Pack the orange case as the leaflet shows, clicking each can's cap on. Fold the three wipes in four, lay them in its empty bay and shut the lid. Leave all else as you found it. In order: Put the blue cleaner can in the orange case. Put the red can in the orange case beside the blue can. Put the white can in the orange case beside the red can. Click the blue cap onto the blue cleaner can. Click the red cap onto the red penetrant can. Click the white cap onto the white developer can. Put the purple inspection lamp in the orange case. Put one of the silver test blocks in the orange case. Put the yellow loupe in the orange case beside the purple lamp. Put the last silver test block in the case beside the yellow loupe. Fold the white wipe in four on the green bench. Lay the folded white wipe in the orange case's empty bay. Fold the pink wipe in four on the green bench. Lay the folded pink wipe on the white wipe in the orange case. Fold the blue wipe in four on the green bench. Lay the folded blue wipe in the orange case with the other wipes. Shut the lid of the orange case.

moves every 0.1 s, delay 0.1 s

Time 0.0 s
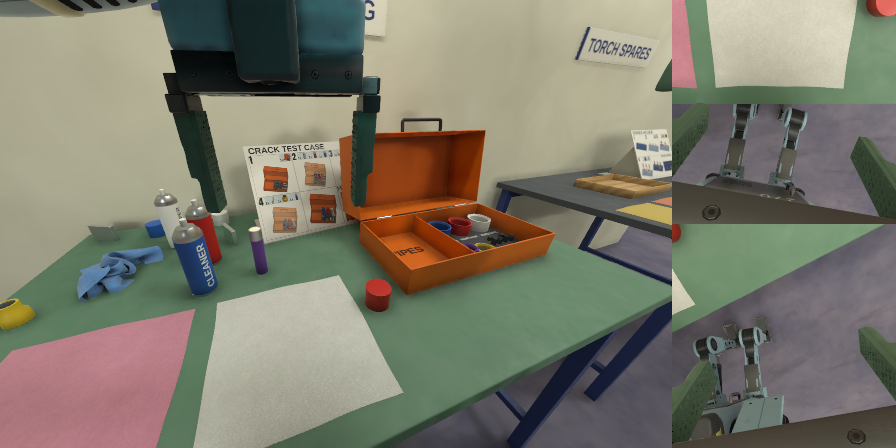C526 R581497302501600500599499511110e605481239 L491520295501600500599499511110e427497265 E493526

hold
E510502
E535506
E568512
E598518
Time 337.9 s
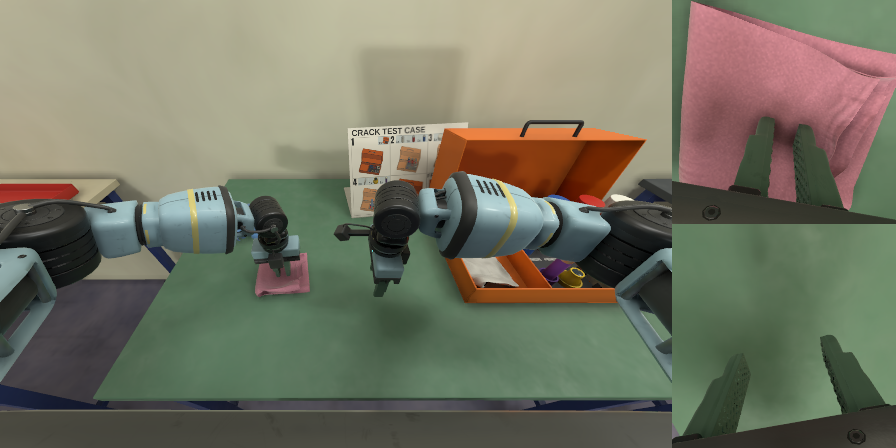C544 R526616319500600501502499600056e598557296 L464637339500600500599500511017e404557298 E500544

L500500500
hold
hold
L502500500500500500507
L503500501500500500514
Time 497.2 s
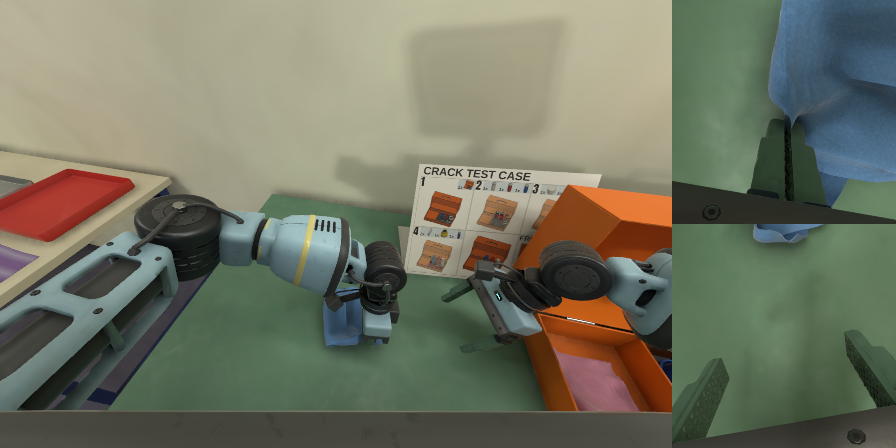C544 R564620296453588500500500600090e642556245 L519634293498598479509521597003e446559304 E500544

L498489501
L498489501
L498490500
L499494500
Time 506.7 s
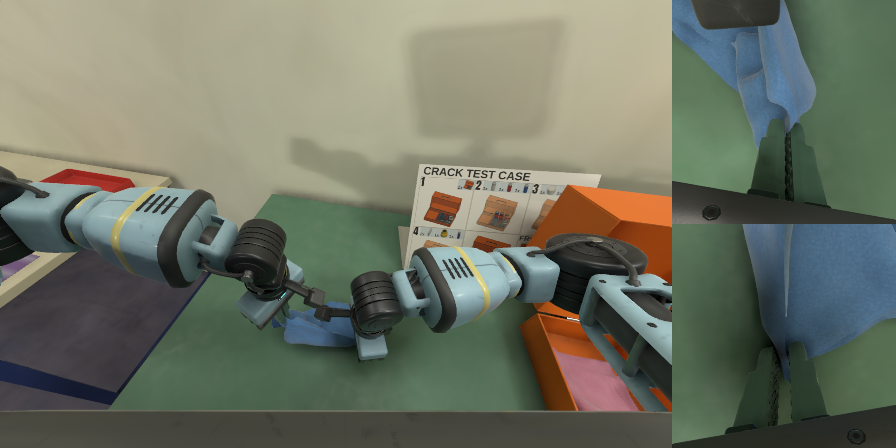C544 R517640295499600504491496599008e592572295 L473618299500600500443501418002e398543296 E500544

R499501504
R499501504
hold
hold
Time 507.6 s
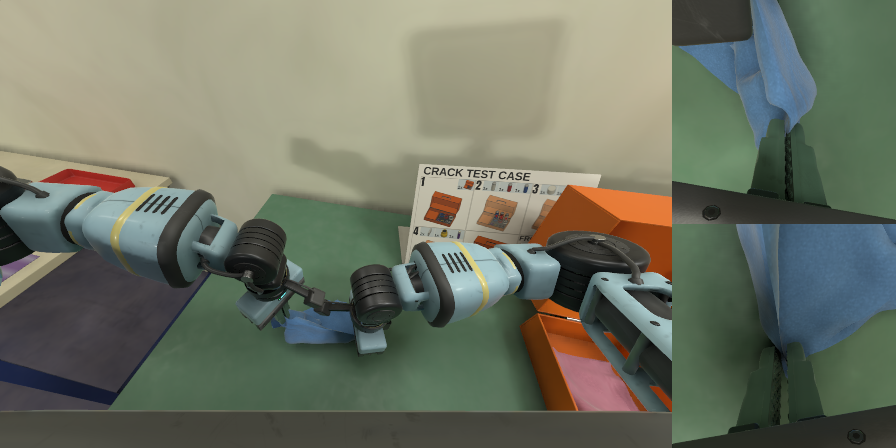C544 R517638296499600504491496600007e592570296 L473618299500600500443501418002e398543295 E500544

R500488500
R499489501
R499493501
R500498500
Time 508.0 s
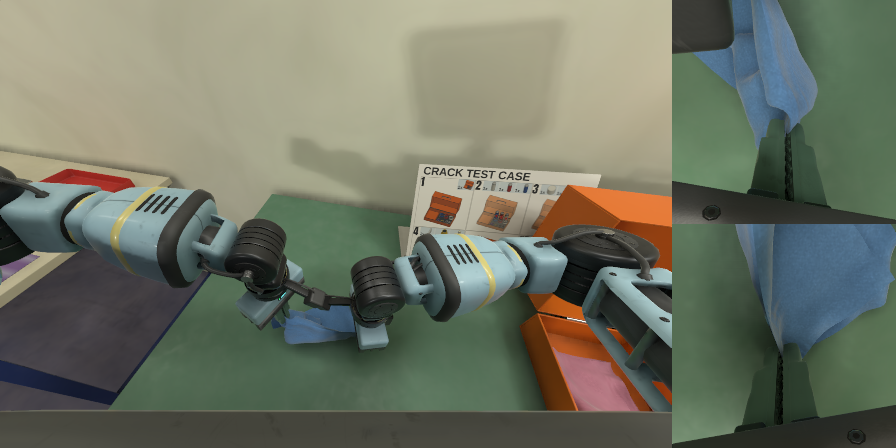C544 R517633297499600504491496600002e592568296 L473617299500600500443501418002e398543295 E500544

hold
hold
R501495502500502500500e501494501 L499497505500497500500
R502489505500504500500e502490502 L497493510500494500500
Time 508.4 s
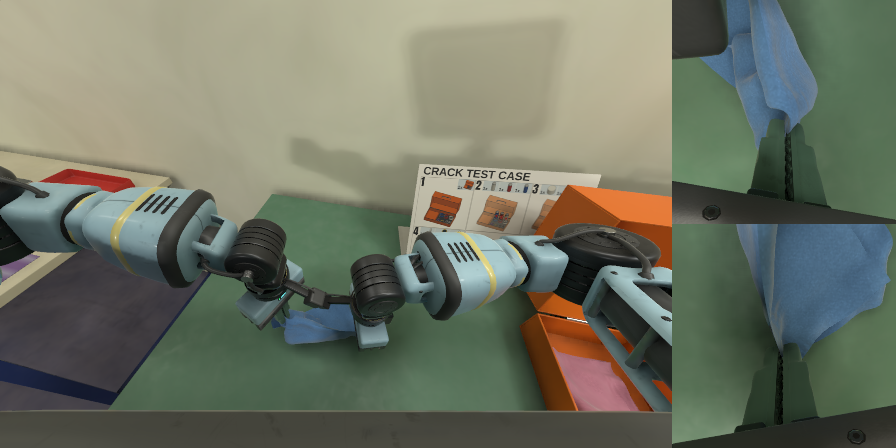C544 R517632297499600504492496600002e592567297 L473617300500600500444500417002e398543295 E500544

R502482508499507500500 L495489515500492500500
R503478509498509500500 L493487519500490500500
R503475511499510500500 L493485522500489500500e496489496
R504476511499510500500 L493485522500489500500
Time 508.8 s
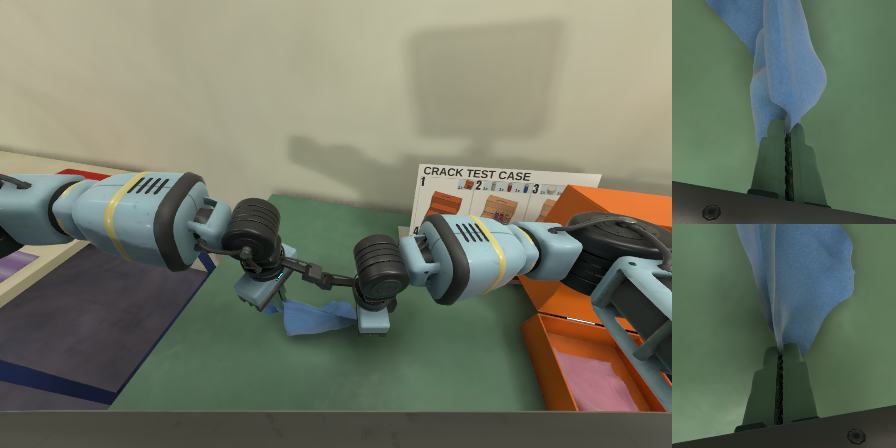C544 R518623301499600502504498600002e594562297 L471612308500600500456500410002e396540294 E500544

R504476511499510500500 L493485522500490500500
R504477510499510499500 L493487521500490500500
R503476512499510499500 L494486522500490500500
R503477513499509500500 L495486523500491501500
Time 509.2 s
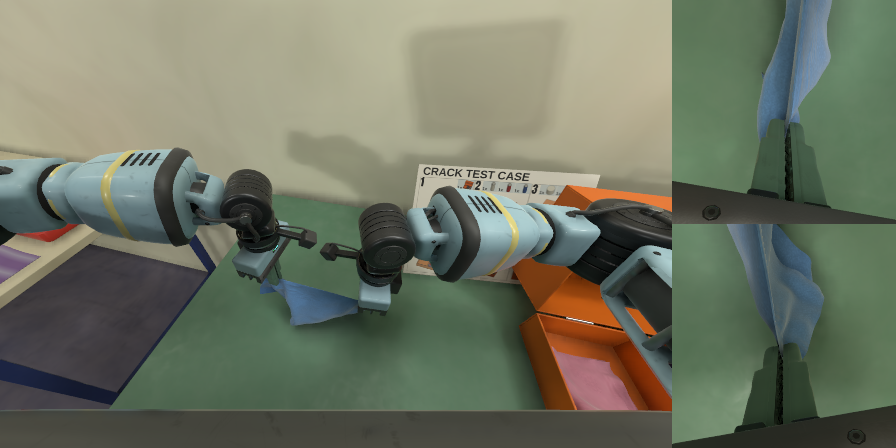C544 R519612306500600501519499598002e594556298 L468606317501600500470500405002e395537293 E500544

R505480515499507500500 L497488524500495501500
R507483518 L499489525
R507486521 L499490526
R508487523 L498490527
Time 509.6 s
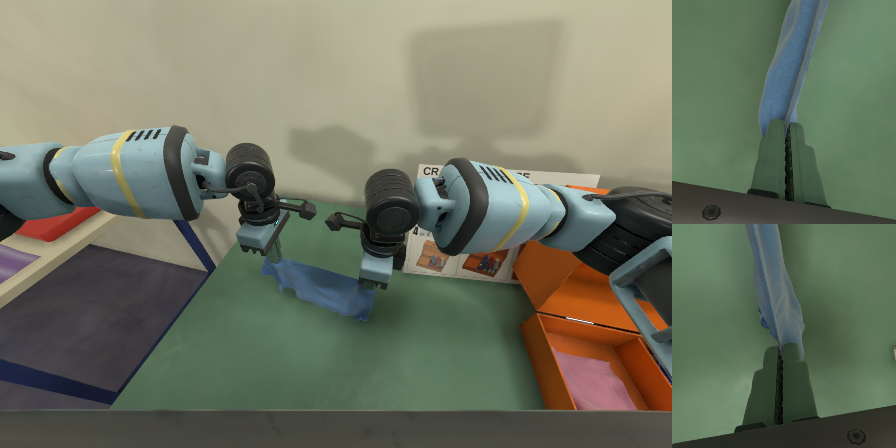C544 R521604314499600500526500597002e595552298 L468601328501600499474500403002e398536295 E500544

R508488523 L498491527
R509489522 L497491526
R509491518 L496493521
R508493513 L496495516
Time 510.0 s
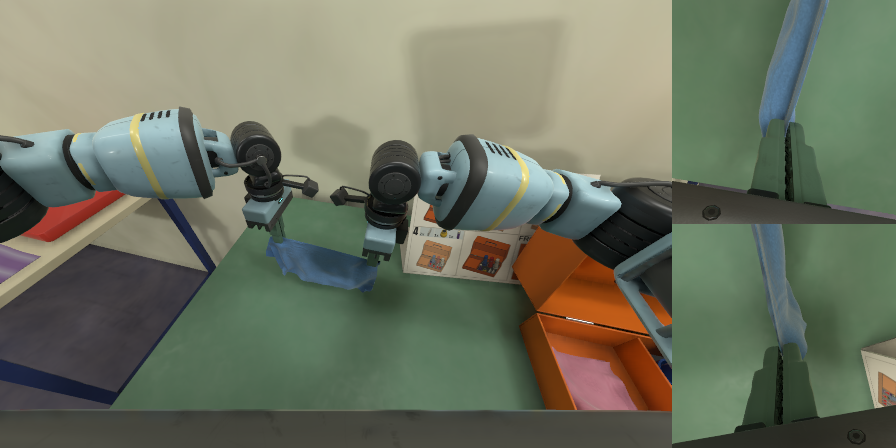C544 R522600323498600501526500597002e595550298 L469597337502600499474500403002e402535296 E500544

L495498509
R506501501
hold
R505502499
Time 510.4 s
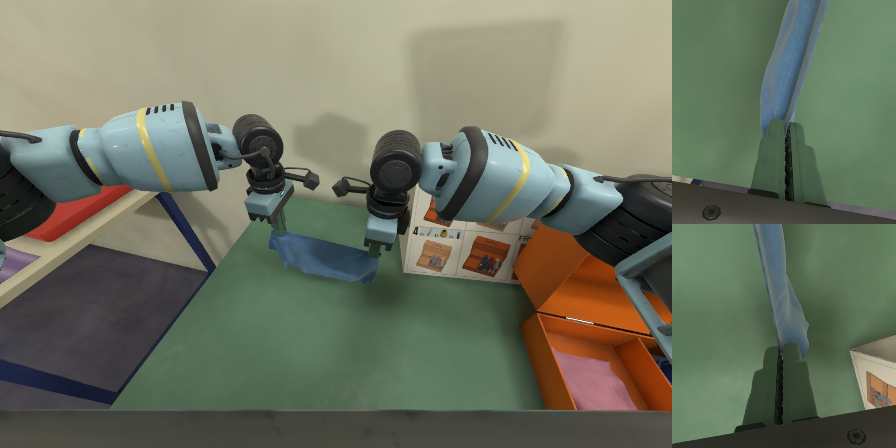C544 R523598325498600501526500597002e595549298 L469596339502600499474500403002e404535297 E500544

L494501503
hold
hold
hold
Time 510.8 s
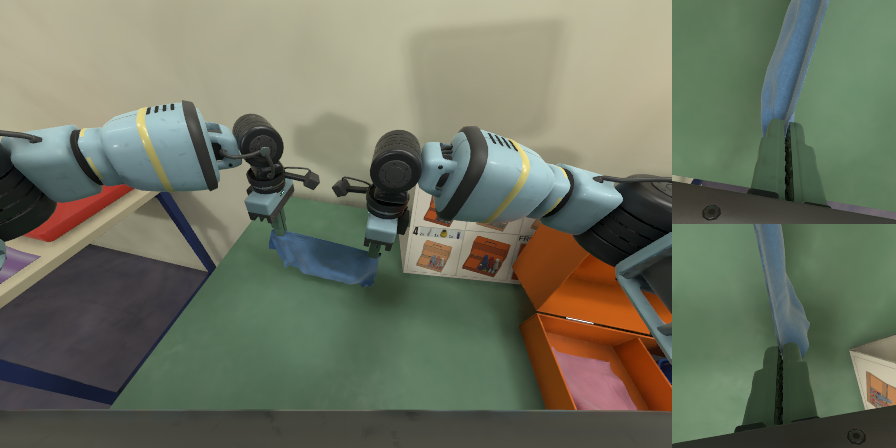C544 R523598325498600501526500597002e595549298 L469596340502600499474500403002e404535297 E500544

hold
hold
hold
hold
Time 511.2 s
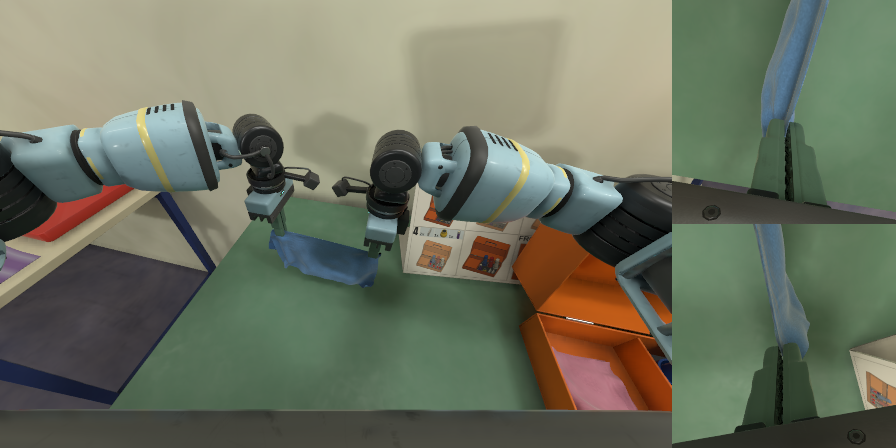C544 R523598325498600501526500597002e595549298 L469596340502600499474500403002e404535297 E500544

hold
hold
hold
hold
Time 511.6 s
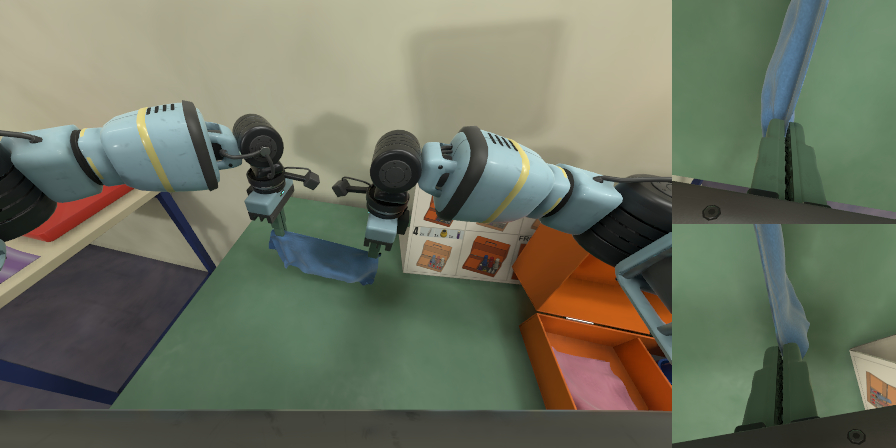C544 R523598325498600501526500597002e595549298 L469596340502600499474500403002e404535297 E500544

hold
hold
hold
hold
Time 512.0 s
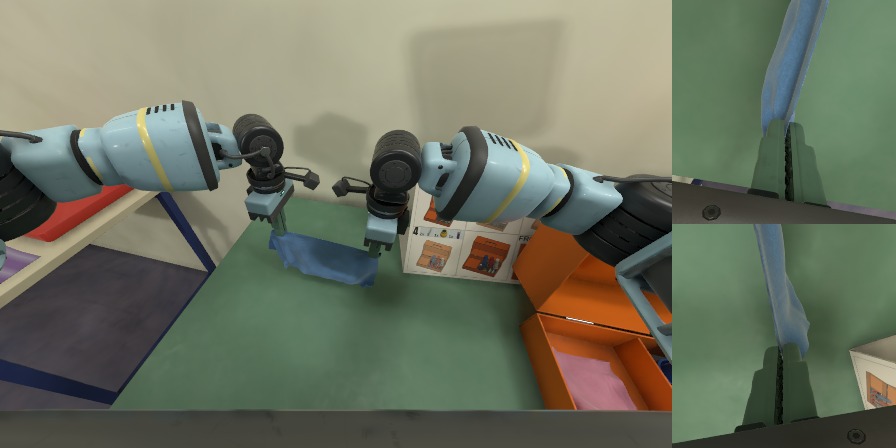C544 R523598325498600501526500597002e595549298 L469596340502600499474500403002e404535297 E500544

hold
hold
hold
hold
hold
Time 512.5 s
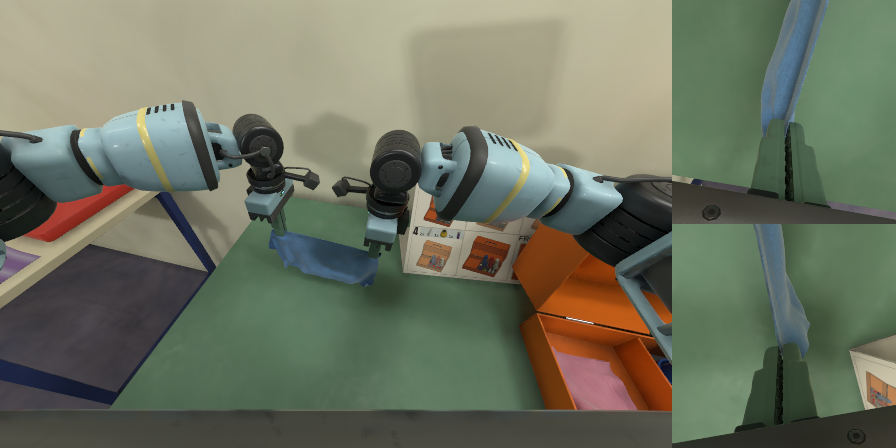C544 R523598325498600501526500597002e595549298 L469596340502600499474500403002e404535297 E500544

hold
L496501501
L499501500
L501501500
L501501500
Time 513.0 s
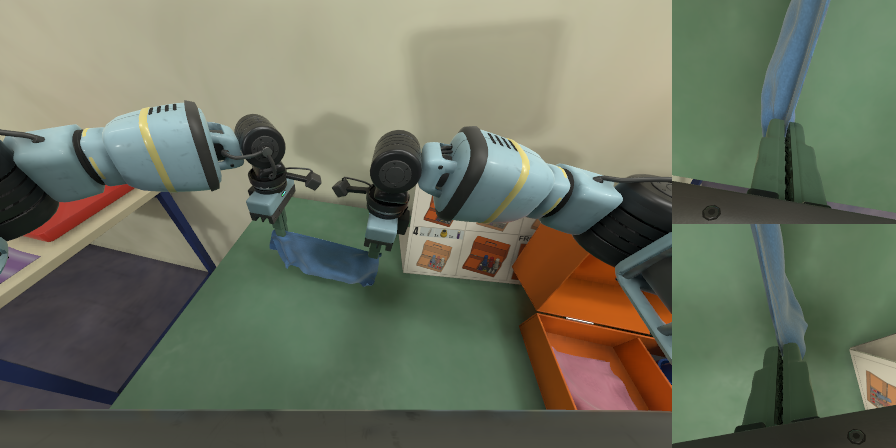C544 R523598325498600501526500597002e595549298 L470596339501600500474500403002e405535298 E500544

L500501500
hold
hold
hold
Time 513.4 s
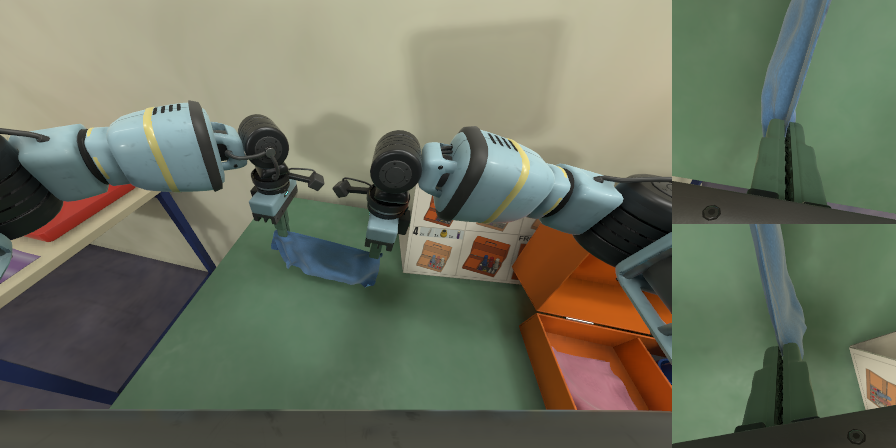C544 R524598325499600500526500597002e595549298 L471596339501600500474500403002e406535298 E500544

hold
hold
hold
R503503504 L499503505
